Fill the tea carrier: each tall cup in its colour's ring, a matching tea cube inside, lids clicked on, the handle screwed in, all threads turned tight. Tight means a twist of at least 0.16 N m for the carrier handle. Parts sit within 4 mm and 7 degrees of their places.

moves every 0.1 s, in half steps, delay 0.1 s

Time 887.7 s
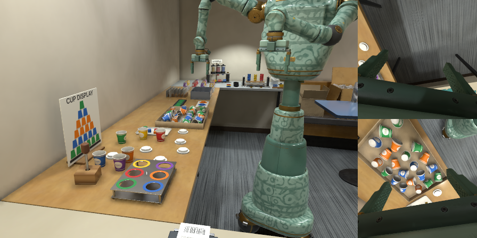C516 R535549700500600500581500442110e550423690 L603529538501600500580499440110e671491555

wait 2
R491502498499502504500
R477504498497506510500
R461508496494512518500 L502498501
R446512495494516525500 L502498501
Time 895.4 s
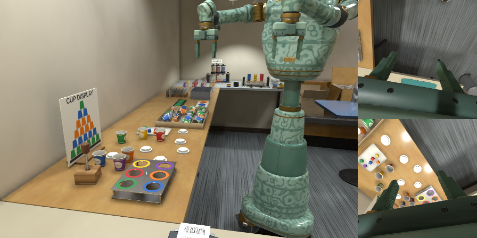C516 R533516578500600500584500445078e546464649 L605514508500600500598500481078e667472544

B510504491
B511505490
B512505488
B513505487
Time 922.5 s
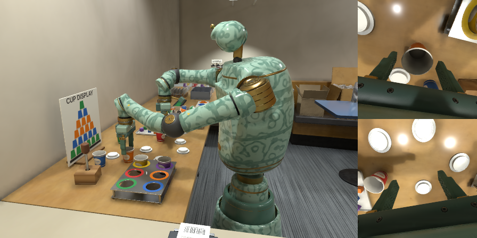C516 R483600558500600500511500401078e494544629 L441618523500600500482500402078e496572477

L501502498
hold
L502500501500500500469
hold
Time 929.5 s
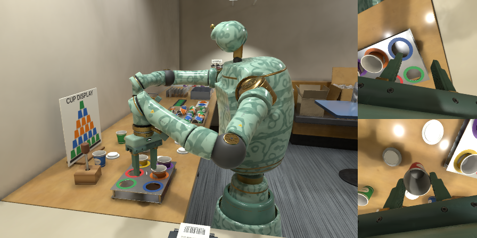C516 R456595533500600500531500405048e484543600 L473601439500600499429500430057e533566404

B500501501
B502508510
B506520527
B509533545
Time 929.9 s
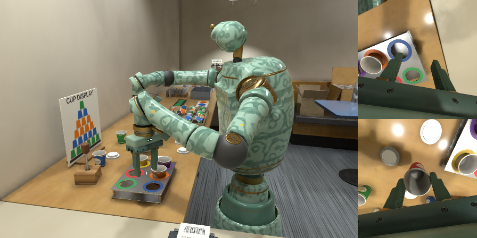C516 R456595530500600499533499405048e483543599 L475600436500600499430499428057e534566402

B511541557
B511544560
B511541555
B509532543
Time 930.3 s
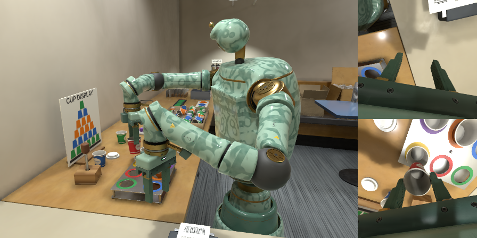C516 R455596490500600500547500412048e471543566 L488601401500600500443500418057e551566380

B505519526
L499498504500500500500
L500494510
hold
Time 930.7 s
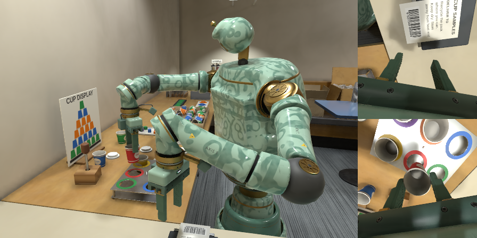C516 R457595476500600500553500415048e467543547 L496601388500600500448500415057e562567368

hold
hold
hold
hold
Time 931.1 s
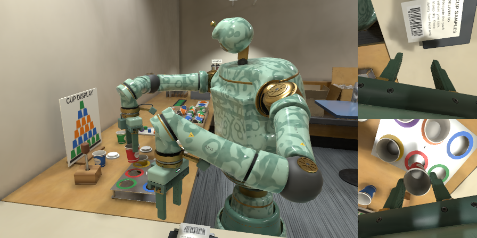C516 R457596476500600500553500415048e467543548 L495601389500600500448500415057e562566368

hold
hold
hold
R502512501
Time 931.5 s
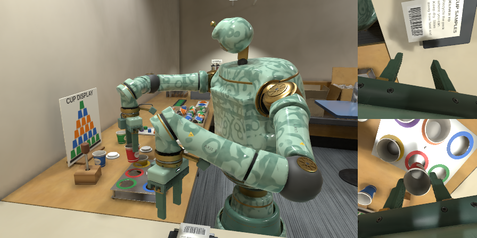C516 R456596476500600500553500415048e467543548 L495601389500600500448500415057e562566368

R502526501
R503548502
R503562502
R502568504
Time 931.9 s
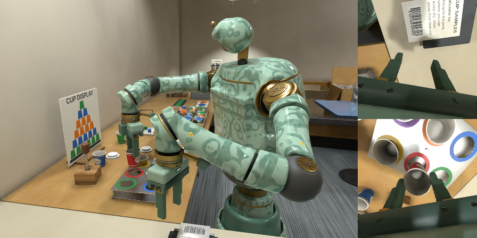C516 R457603476500600500553500415048e467546548 L495601389500600500448500415057e562566368

R500564503
R502552501
R503536500
R502520501
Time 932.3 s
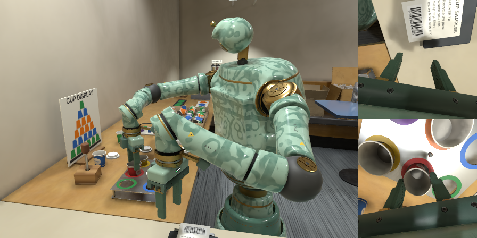C516 R457615477500600500553500415048e468555548 L495601389500600500448500415057e562566368

R502508501500500500516
R500502500
hold
hold
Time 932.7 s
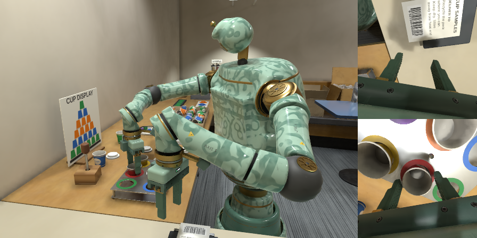C516 R457617477500600500553500415064e468557548 L495601389500600500448500415057e562566368

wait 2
R502480501
R499462504
R492446527
R484444551
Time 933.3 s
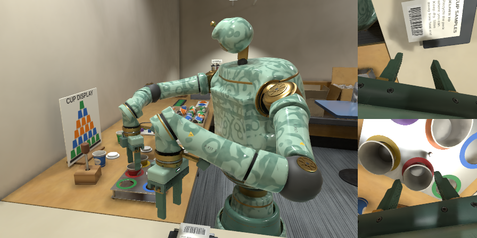C516 R457612477500600500553500415064e468554548 L495601389500600500448500415057e562566368

R475458576
R469476594500500500514
R465490604
R463496605e514506588
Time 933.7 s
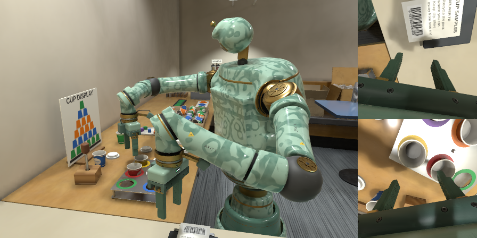C516 R451605494500600499553499415078e467549562 L495601389500600500448500415057e562566368

R466500602e519510582
R466500602
R467500603
R466500605
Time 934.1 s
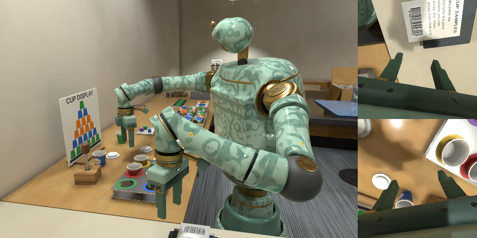C516 R444605515500600499553499415078e471550580 L495601389500600500448500415057e562566368

R465500604
R466500602
R466498602502500501500
R465498604
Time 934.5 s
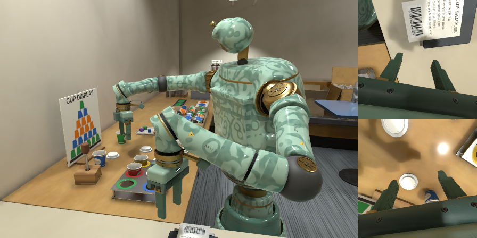C516 R436605536501600499553499415078e477550595 L495601389500600500448500415057e562566368

R466500605
R469500602
R466498602
R467500600
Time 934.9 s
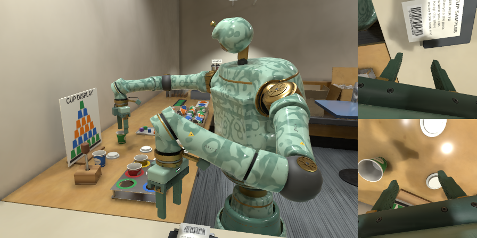C516 R429605558500600499553499415078e484550604 L495601389500600500448500415057e562566368

R468504599
R470508593
R477512568
R486516542
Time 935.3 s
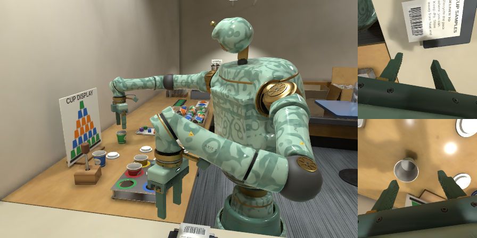C516 R422606578500600499553499415078e487550609 L495601389500600500448500415057e562566368

R494510521
hold
R500500500
hold
hold
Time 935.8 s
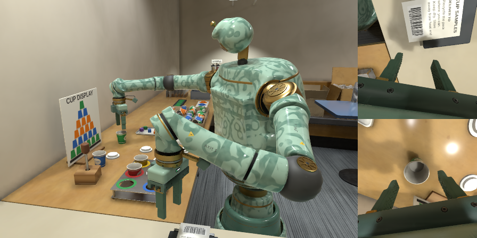C516 R421608582500600499553499415078e488551609 L495601389500600500448500415057e562566368

R500508500
R502520501
R500536503
R499544502
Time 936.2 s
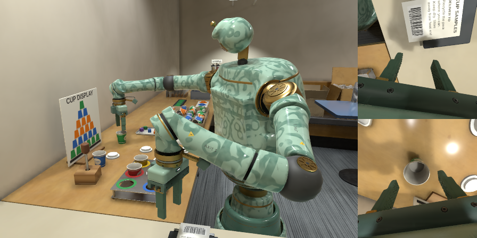C516 R421610582500600499553499415078e488552609 L495601389500600500448500415057e562566368

R500538500
R500528500
R502516501
R502508501
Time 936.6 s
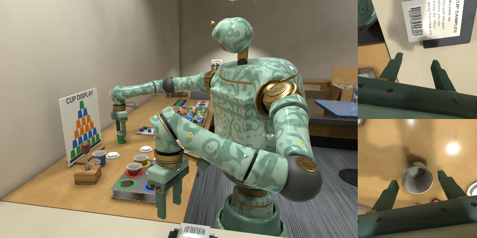C516 R421618582500600499553499415078e488555608 L495601389500600500448500415057e562566368

hold
hold
R500498500501500498469
hold
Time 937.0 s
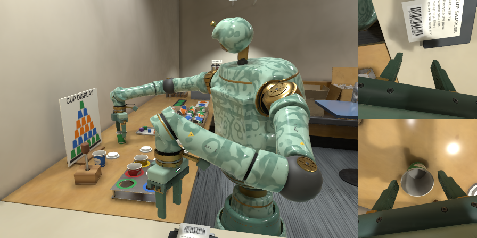C516 R421619582500600499553500415078e488555608 L495601389500600500448500415057e562566368

hold
hold
hold
hold
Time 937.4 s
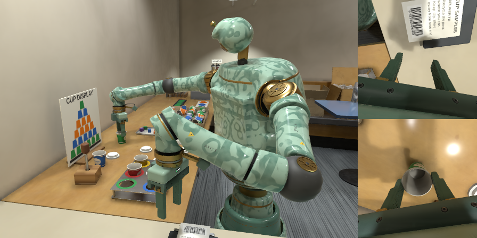C516 R421619582501600500553500415053e487555608 L495601389500600500448500415057e562566368

hold
hold
R503500500499500502496
hold
hold
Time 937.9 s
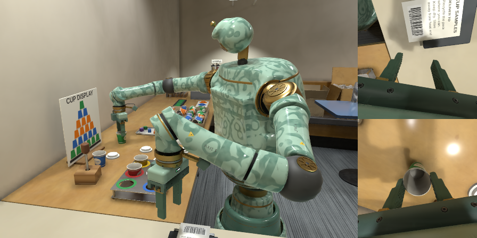C516 R421619582500600500553500415050e488555608 L495601389500600500448500415057e562566368

R500480500
R501458498
R503428490
R508414473
